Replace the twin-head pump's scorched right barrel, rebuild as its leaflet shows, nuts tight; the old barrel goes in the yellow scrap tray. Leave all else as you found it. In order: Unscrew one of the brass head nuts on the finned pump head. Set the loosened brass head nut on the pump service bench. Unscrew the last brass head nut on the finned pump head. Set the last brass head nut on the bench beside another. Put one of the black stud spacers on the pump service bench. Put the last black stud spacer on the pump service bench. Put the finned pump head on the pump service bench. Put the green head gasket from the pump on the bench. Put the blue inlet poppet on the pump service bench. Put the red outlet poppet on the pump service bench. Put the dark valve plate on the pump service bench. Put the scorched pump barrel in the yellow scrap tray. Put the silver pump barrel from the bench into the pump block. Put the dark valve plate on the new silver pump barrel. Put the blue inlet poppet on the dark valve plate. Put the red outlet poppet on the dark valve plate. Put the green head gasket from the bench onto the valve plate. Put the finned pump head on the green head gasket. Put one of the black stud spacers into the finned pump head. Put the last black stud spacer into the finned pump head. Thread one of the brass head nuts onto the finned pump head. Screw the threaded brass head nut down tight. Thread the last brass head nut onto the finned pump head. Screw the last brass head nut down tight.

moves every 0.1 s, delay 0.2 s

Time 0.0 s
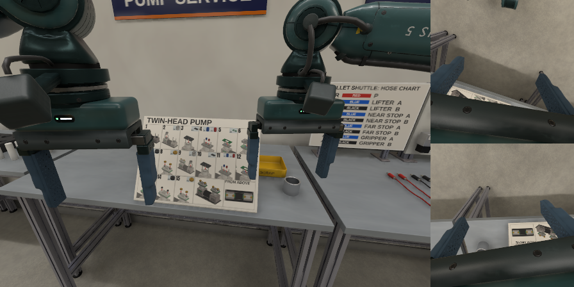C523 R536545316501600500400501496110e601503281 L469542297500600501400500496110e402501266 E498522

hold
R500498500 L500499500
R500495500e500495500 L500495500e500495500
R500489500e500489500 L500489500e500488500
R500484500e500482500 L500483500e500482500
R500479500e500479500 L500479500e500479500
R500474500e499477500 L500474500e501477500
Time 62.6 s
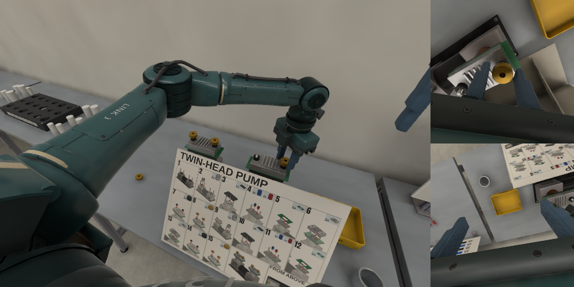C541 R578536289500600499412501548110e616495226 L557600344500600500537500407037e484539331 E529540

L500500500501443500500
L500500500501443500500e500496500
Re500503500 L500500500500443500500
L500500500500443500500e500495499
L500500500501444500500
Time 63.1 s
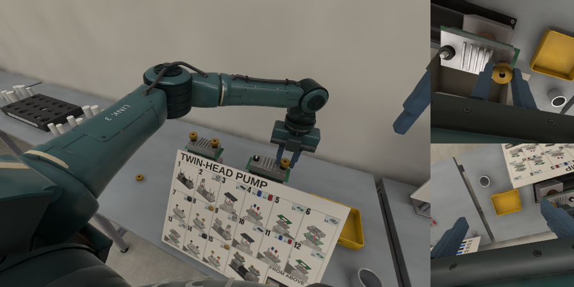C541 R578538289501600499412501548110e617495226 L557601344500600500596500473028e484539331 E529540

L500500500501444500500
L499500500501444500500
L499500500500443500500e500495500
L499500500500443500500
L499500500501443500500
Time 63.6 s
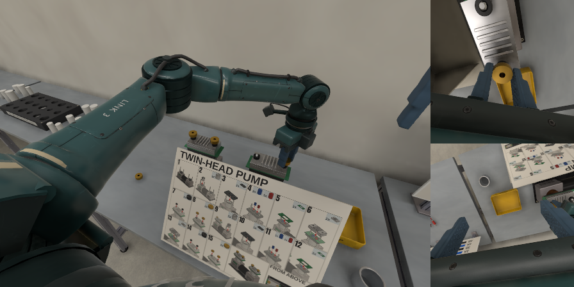C541 R578535289500600499412501548110e616495226 L557599343500600500574500568028e484536331 E529540

L499500500501443500500
L499500500501443500500e500494499
L499499500501443500500
L499499500501443500500
L499499500500444500500
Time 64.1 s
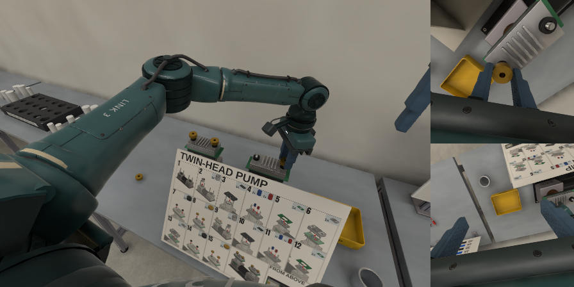C541 R578536289500600499412501548110e616495226 L557600343500600500480500598028e484535331 E529540

L499499500500443500500e501493499
L499499500501443500500
L499499500501444501500
L499499500500443500500
L499499500500443500500e502493499
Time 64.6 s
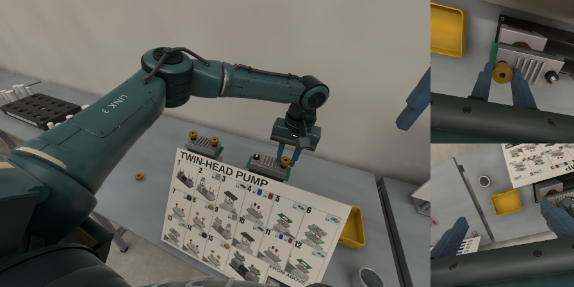C541 R578536289500600499412501548110e616495226 L557599344500600500406500534028e484532330 E529540

L499499500500443500500
L499499500500444500500
L499499500500443500500
L500499500500443500500e502493498
L500499500500447500500
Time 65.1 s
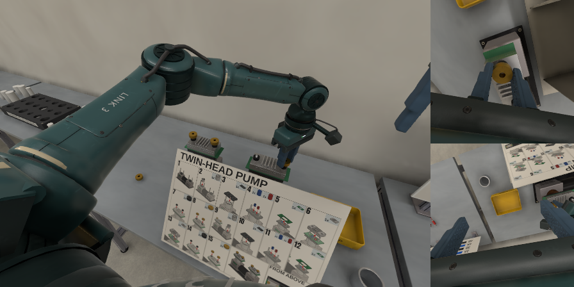C541 R578537289500600499412501548110e616495226 L557600344500600500421500438028e485531330 E529540

L500499500501466500500
L500499500500486500500
hold
hold
hold
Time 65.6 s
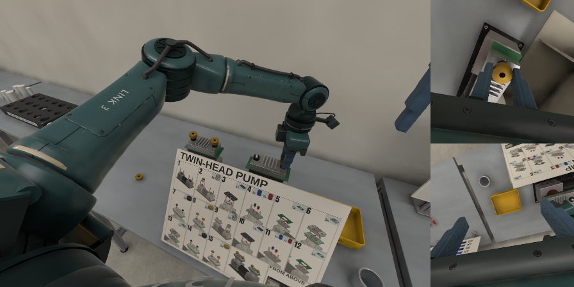C541 R578536289500600499412501548110e616495226 L557600343500600500481500402028e486529329 E529540

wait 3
L500498500
hold
hold
L500498500500523500510
L500498500500546500509e500503501
L499500500500556501500
L500501500500556501500
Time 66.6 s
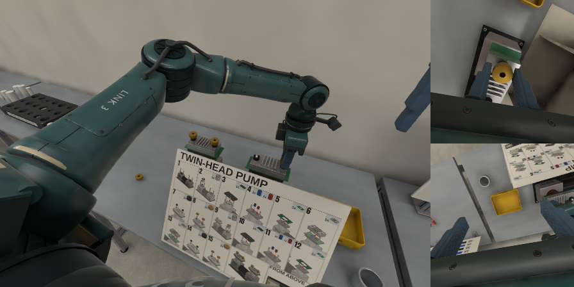C541 R578536289500600499412501548110e616495226 L557599344500600500461500408037e485529330 E529540

L500501500500556500500e499504501
L500500499499557500500
L499500500500557500500
L500501500500556500500e499504501
L500501500500557500500
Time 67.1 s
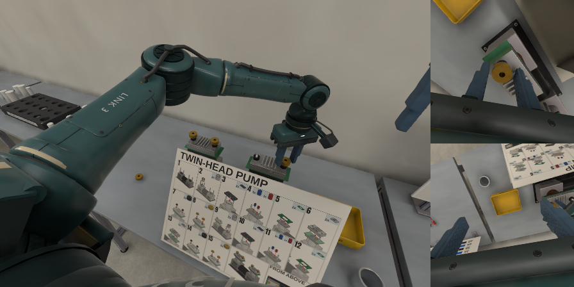C541 R578536289500600499412501548110e616495226 L557599343500600500401500485037e485531330 E529540

L500500500500557501500
L500500500500557501500e500502500
L500500500499557500500
L500500500499556500500
L500500500500557500500e500504501
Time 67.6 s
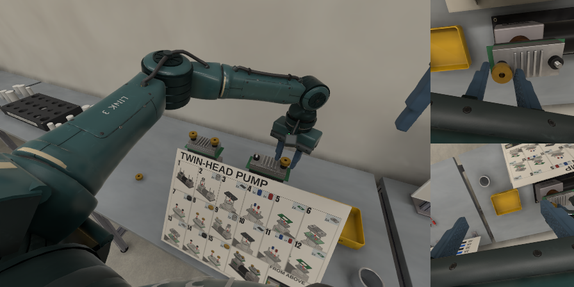C541 R578536289500600499412501548110e616495226 L557599344500600501435500576037e484534331 E529540

L501500500500556500500
L500500499500557500500
L500500500500556500500e499501500
L500500500500556500500
L500500500500557500500
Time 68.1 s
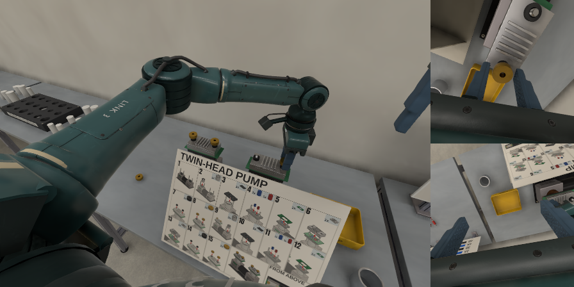C541 R578537289500600499412501548110e616495226 L557600343500600500531500595037e484536331 E529540

L500500500500557500500e499501500
L500500500500556500500
L501500500500556500500
L500500500500557500500
L500500500500557500500e500500500
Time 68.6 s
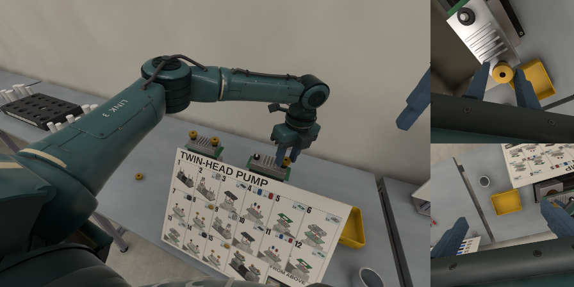C541 R578536289500600499412501548110e616495226 L557599343500600500597500523037e484536331 E529540

L499500500500557500500
L500500500500556500500
L500501500500557500500
L501500500500553500500e502501500
L500500500500534500500
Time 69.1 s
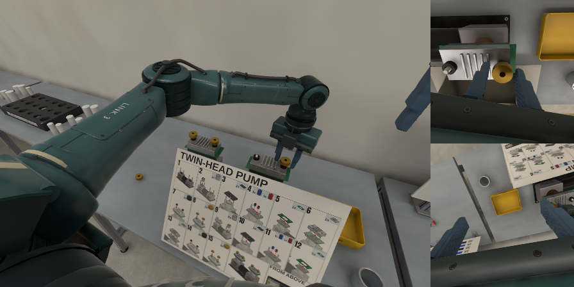C541 R578536289500600499412501548110e616495226 L557599344500600500570500429037e484538331 E529540

hold
L500501500500502500500
L500499500
L500499500500496500463
L500500500500477500500
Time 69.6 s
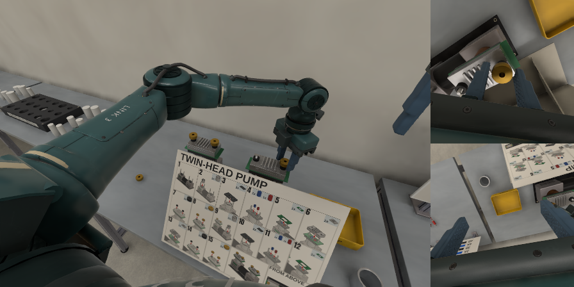C541 R578538289500600499412501548110e617495226 L557601344500600500536500407037e484540331 E529540

L500500500500456500500
L500500500500445500500e501499500
L500500500500444500500
L500500500500444500500e502497500
L500500500500444500500
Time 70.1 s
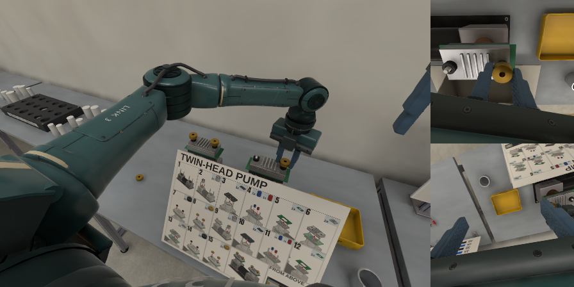C541 R578537289500600499412501548110e617495226 L557600344500600500584500446029e484540331 E529540

L500500500501443500500
L500500500500443500500e501498500
L500500500500443500500
L500500500500444500500e502497500
Re499502500 L500500500500444500500
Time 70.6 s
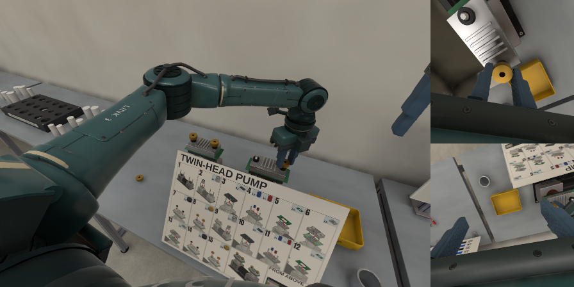C541 R578538289500600499412501548110e617496226 L557601344500600500590500543029e484540331 E529540

L500500500501443500500e499495499
L500500500500443500500
L500500500500443500500
L500500500501443500500e501497500
L499500500500443500500
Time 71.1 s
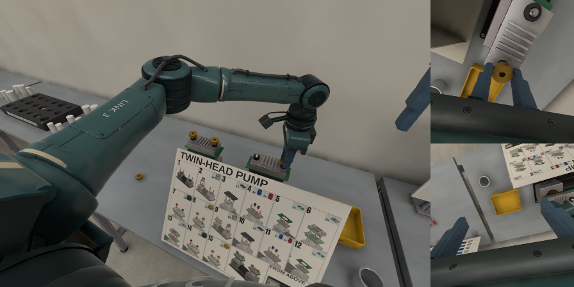C541 R578536289500600499412501548110e616495226 L557599344500600500511500599029e484536331 E529540

L499500500500444500500e501495500
L499500500500443501500
L500500500500444500500
L500500500501444500500e500495499
L500500500501443501500
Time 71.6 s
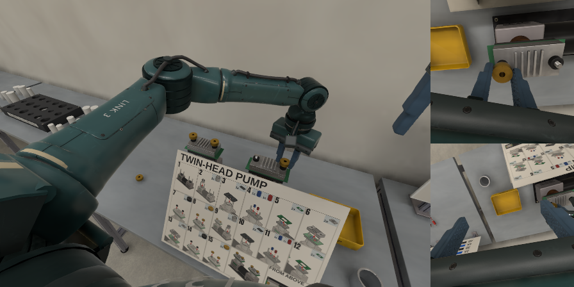C541 R578538289500600499412501548110e617495226 L557600344500600500421500561029e484536331 E529540

L499500500500443500500
L499500500500443500500
L500500500500443500500e502495499
L500500500500443500500
L500500500500444500500
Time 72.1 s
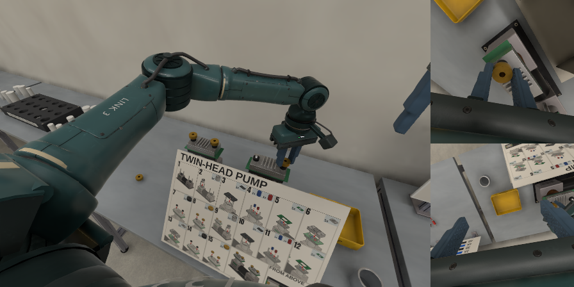C541 R578537289500600499412501548110e616495226 L557600344500600500407500464029e484535331 E529540

L500500500500443500500e501495499
L500500500500447500500
L500500500500466500500
hold
hold
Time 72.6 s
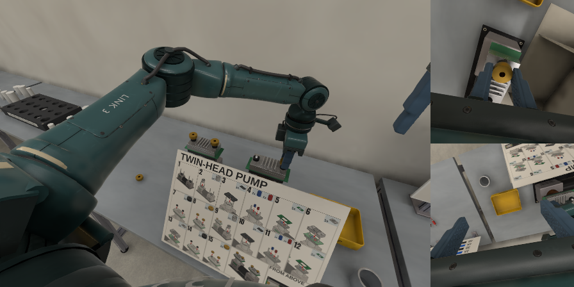C541 R578537289500600499412501548110e617495226 L557600344500600500476500403029e485532330 E529540

L500500500500500500500
hold
L500500500500503500510
L500500500500522500508
L500500500500542500500
L500500500500553500500e500503501
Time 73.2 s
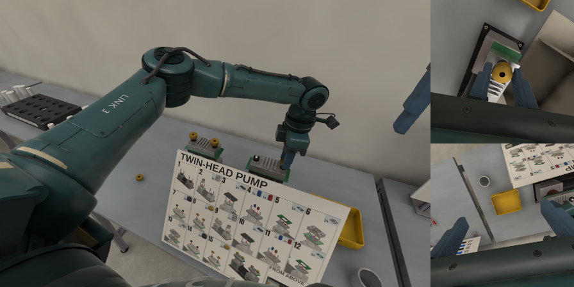C541 R578537289500600499412501548110e617495226 L557600344500600500477500403036e485532330 E529540

L500500500500555500500
L500500500500554500500
L500501500500555501500e500501499
L500500500500555500500
L500499500500555500500
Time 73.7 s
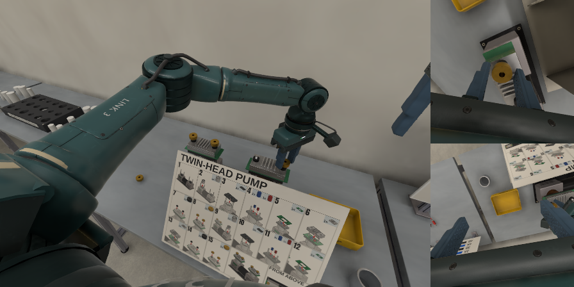C541 R578538289500600499412501548110e617495226 L557601344500600500408500461037e484535331 E529540

L499499500500555500500
L500501500500555501500e501502500
L501501500500554501500
L501500500499554500500
L500500500499554500500e498501500
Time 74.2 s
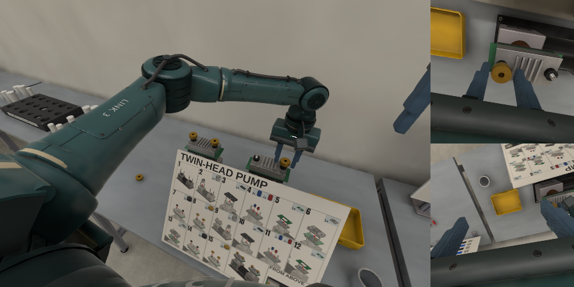C541 R578537289500600499412501548110e617495226 L557600344500600501417500556037e484536331 E529540

L499500500500554500500
L500500499500555500500
L500500500500555500500
L500500500500554500500e500500500
L500500500500555500500
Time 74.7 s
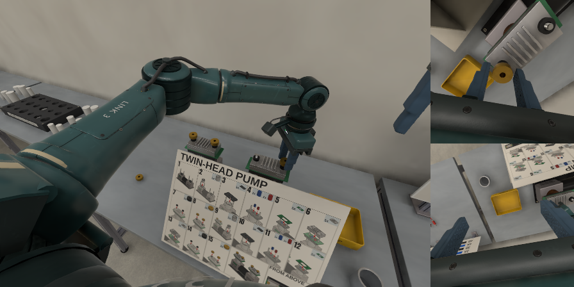C541 R578537289500600499412501548110e616495226 L557600343500600500501500600037e484537331 E529540

L501500500500555500500
L500500500500554500500
L500500500500554500500e500500500
L500500500500555500500
L500500500500555500500
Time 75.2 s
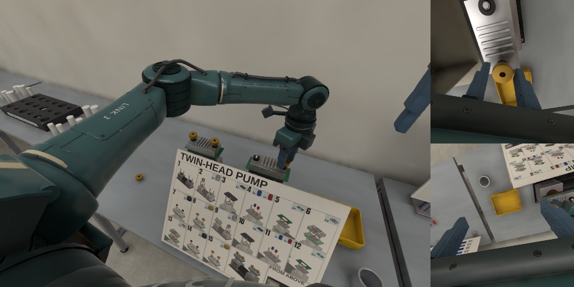C541 R578537289500600499412501548110e616495226 L557599343500600500584500555037e484538331 E529540

L500500500500551500500
L500500500500532500500e501500500
L500500500500513500500
hold
hold
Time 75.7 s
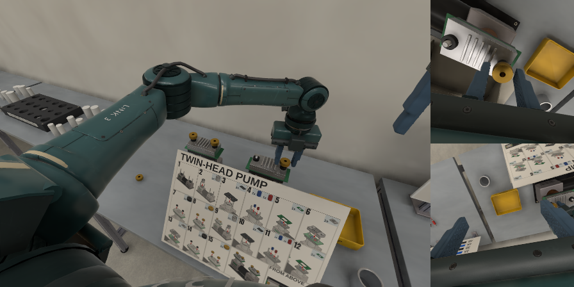C541 R578537289500600499412501548110e617495226 L557600343500600500598500480037e484539331 E529540

hold
hold
L500501500
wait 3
L500500500500478500463
L500500500500456500500e502498500
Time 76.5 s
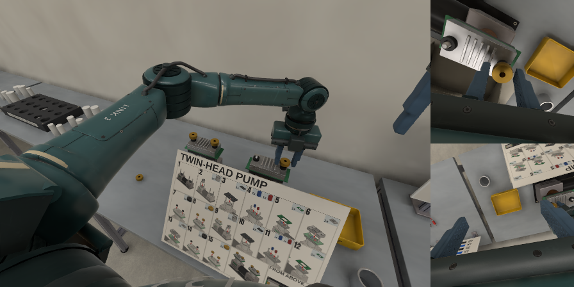C541 R578537289500600499412501548110e617495226 L557600344500600500598500479037e484539331 E529540

L500500500500446500500
L500500500500445500500
L500500500500446500500e501498500
Re500502500 L499500500500445500500
L499499500500445500500e501496500
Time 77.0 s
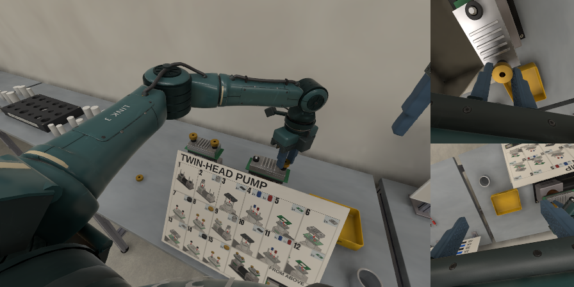C541 R578538289500600499412501548110e617495226 L557601344500600500584500555029e484540331 E529540

L499499500500445500500
L499499500500445500500
L499499500500446501500e502496499
L499498500500446501500
L499498500500445500500
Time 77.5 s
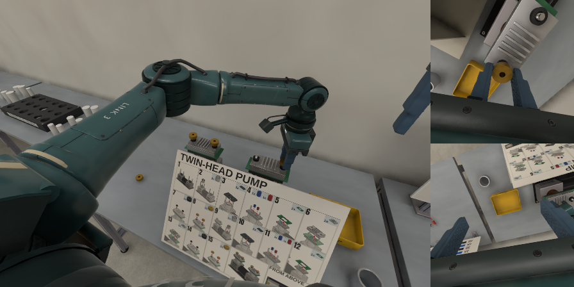C541 R578537289500600499412501548110e617495226 L557600344501600500500500600029e483538331 E529540

L499498500500445500500e501496500
L499498500500445501500
L499497500501445500500e500492499
L499497500501445500500
L499497500500446501500
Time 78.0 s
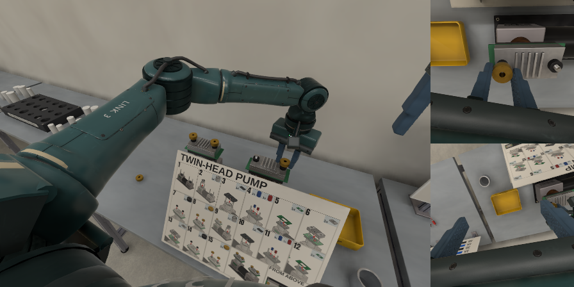C541 R578538289500600499412501548110e617495226 L557600344500600500416500555029e484537331 E529540

L500497500500446500500
L500499500500445500500e501494499
L500499500500445500500
L500499500501445500500
L500499500501445500500
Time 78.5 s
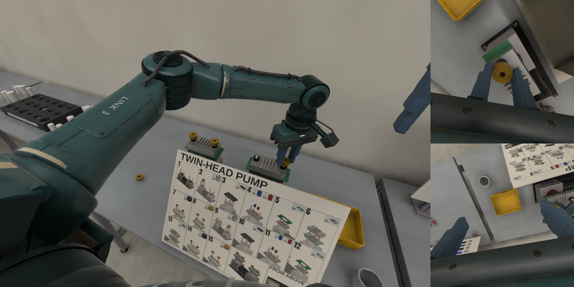C541 R578537289500600499412501548110e617495226 L557599344500600500408500461029e484534330 E529540

L500499500500446500500e500495499
L500499500500449499500
L500499500500468500500
L500500500500487500500
hold
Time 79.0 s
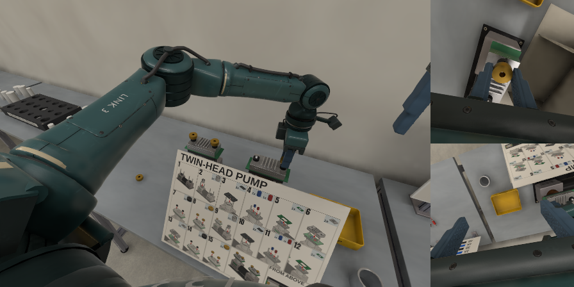C541 R578537289500600499412501548110e617495226 L557599344500600500477500403029e485532330 E529540

hold
L499493500
L498485500500502500500
L491481501500506500500
L480483502500512500500
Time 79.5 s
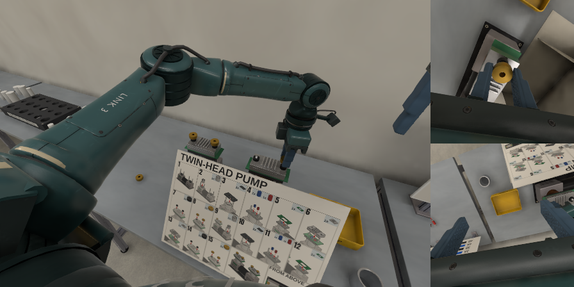C541 R578537289500600499412501548110e617495226 L557597344500600500482500402029e485532330 E529540

L464490504500521500500e464489508
L452496505500529500500
L444500505499533501500
L442500505499534501500
L442500506499534501500
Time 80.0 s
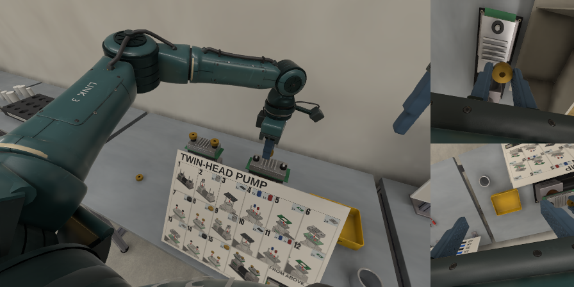C541 R578537289500600499412501548110e617495226 L541591345501600501449501414029e470527333 E529540

L442500505499534500500e444501495
L443500505499534500500
L442499506500535501500
L443499506500535501500
L442500506499535501500
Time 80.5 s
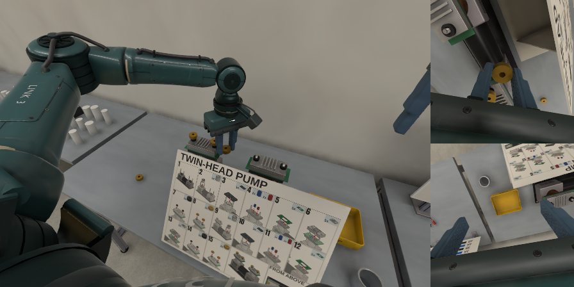C541 R578537289500600499412501548110e617495226 L510591348501600500409501460029e440528332 E529540

L442500506499535501500
L442500506500534500500
L442500506500534500500e457508471
L443500505500535500500
L443499506500535501500
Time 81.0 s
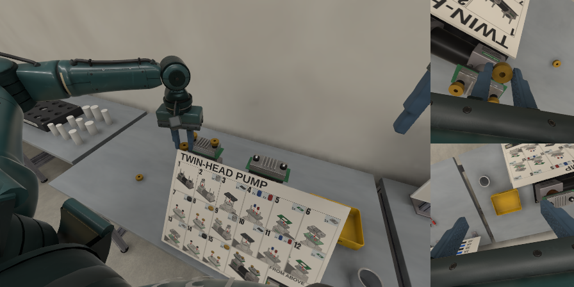C541 R578537289500600499412501548110e617495226 L480591351501600500402500521029e414533322 E529540

L442499506500535501500
L443499506499535501500
L442501506499535500500
L443504506500536500500
L444509506500537500500
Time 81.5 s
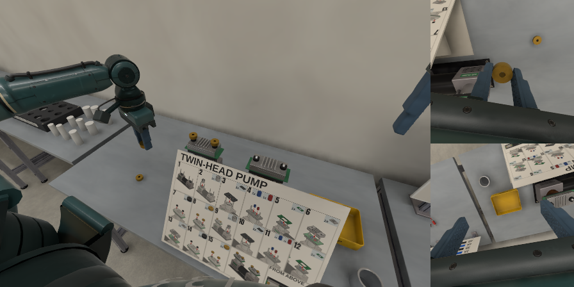C541 R578537289500600499412501548110e617495226 L450591354500600500433500574029e396539305 E529540

L447519505500537501500
L453529504500536501500
L463541504501533500500e495507486
L475549503500528500500e498506494
L486554501500523500500
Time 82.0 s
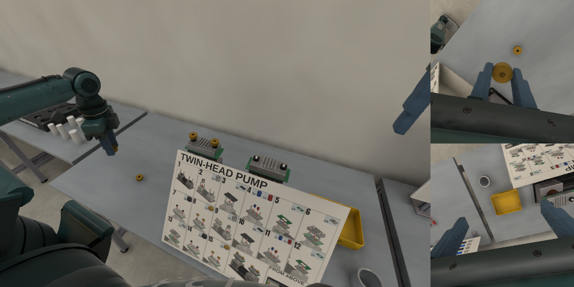C541 R578537289500600499412501548110e617495226 L423601357500600500491500600029e388544292 E529540

L494556500501519500500
L498558499501516500500
L500557499500515500500
L501554500500514500500
L501548500501513500500
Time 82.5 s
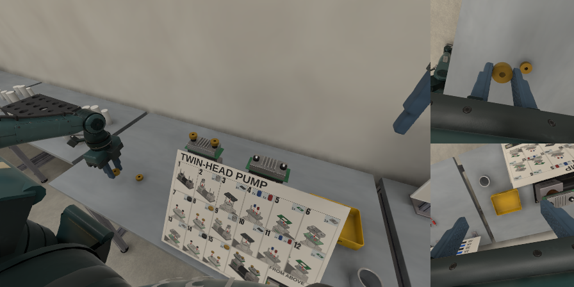C541 R578537289500600499412501548110e617495226 L417630357500600500528500596029e389544294 E529540

L500535499501509500500
L500522499
L501513500500501500500e506505506
L501510500e504506503
L500506500
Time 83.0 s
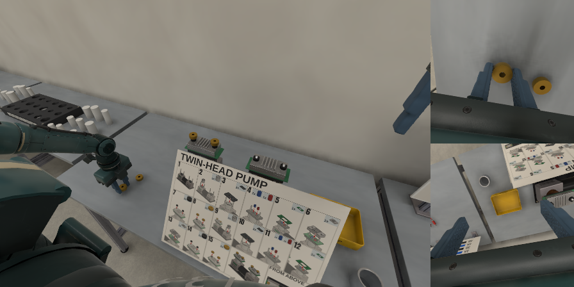C541 R578537289500600499412501548110e617495226 L418650357500600500543500591029e396545305 E529540

hold
hold
hold
L500501500500500500513
hold
hold
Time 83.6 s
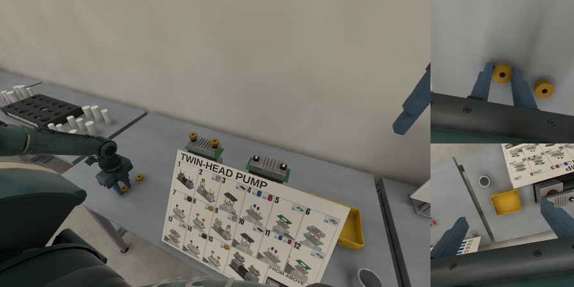C541 R578538289500600499412501548110e617495226 L418651357500600500543500590029e397547306 E529540

hold
L501495500
L501487500
L500473500
L500457501
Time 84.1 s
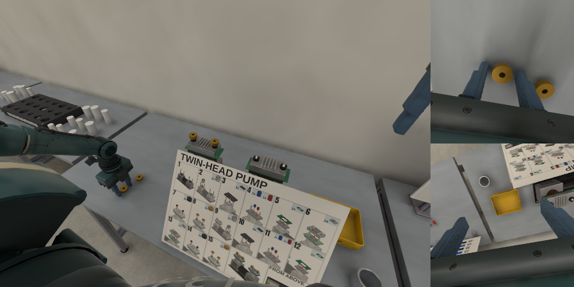C541 R578537289500600499412501548110e617495226 L418651357500600500543500590042e397547305 E529540

L500447501
L500443500
L501442500
L504442501
L509443502
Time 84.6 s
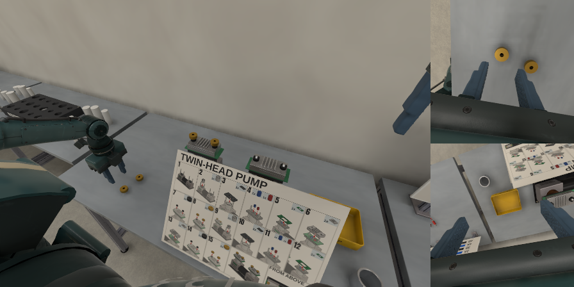C541 R578537289500600499412501548110e617495226 L418629357500600501543500590042e390543295 E529540

L518445502
L529452503499500500493
L540460504
L549471505
L555482505
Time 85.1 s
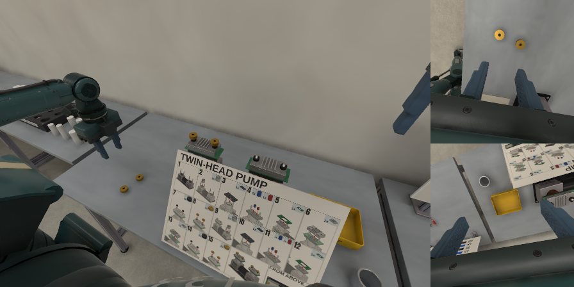C541 R578537289500600499412501548110e617495226 L425600358500600501543500590038e388542293 E529540

L558491505
Re500500500 L558497504e526493533
L558500503
L558499502
L559500500500500499500
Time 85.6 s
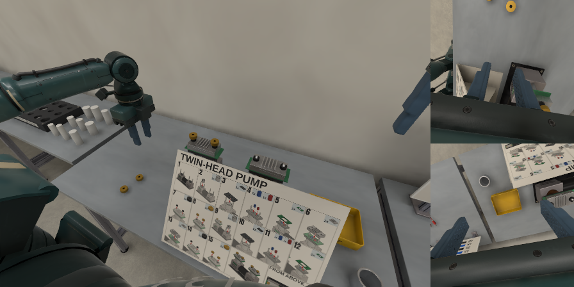C541 R578537289501600499412501548110e617495226 L452591360499600500543501590035e399540309 E529540

L559500499
L559501498
L559501496e543495525
L559500494e545493522
L558500493
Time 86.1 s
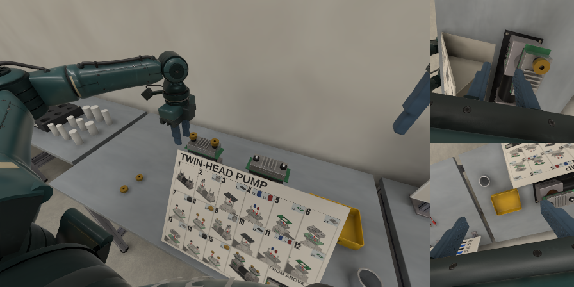C541 R578537289501600499412501548110e617495226 L483591360500600500543500590035e418538324 E529540

L558500492
L557500491
L557500490
L557501490e553497506
L551505492
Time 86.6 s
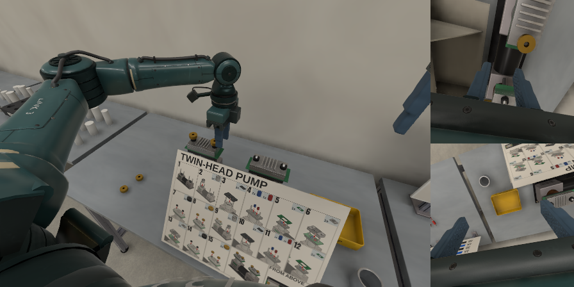C541 R578537289501600499412501548110e617495226 L514591356500600499543501590035e443536334 E529540

L541513494
L526522496
L512527498
L503527499
L500522500
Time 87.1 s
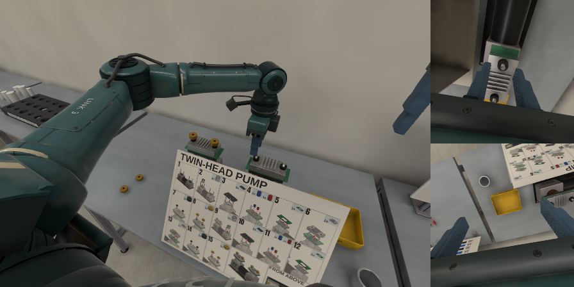C541 R578537289500600499412501548110e617495226 L537596353500600499543501590035e465538335 E529540

L500513500
L500506500501500500500
hold
hold
hold
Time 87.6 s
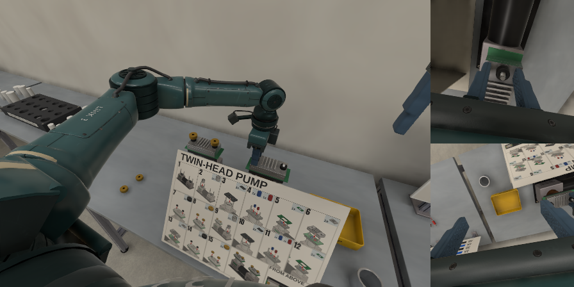C541 R578537289500600499412501548110e617495226 L538605353500600500543500590035e466543335 E529540

L501502500
L501502500500500500465
hold
hold
L500502501
hold
